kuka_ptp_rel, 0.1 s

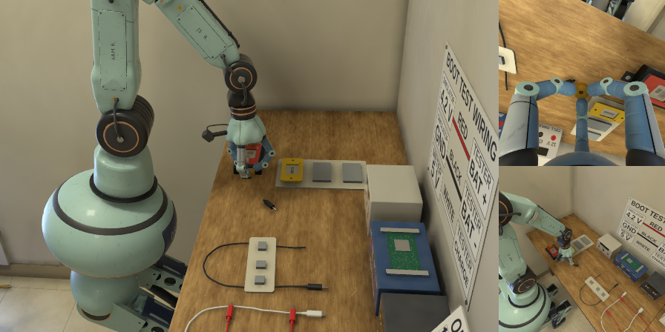R joints -2 -11 144 -8 34 -68, 247 -8 79, 5 -7 -100, 24 97 -5, 18, tips 0 -18 132, 15 8 132, -15 8 132. Torso joints 165. Camera 324 -1143 811, -6 85 -53, 100 4 -4

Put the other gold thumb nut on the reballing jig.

PTP_REL {A1 -3.67, A2 0.18, A3 0.03, A4 -1.80, A5 0.21, A6 -3.87}
GRIP(3.9)
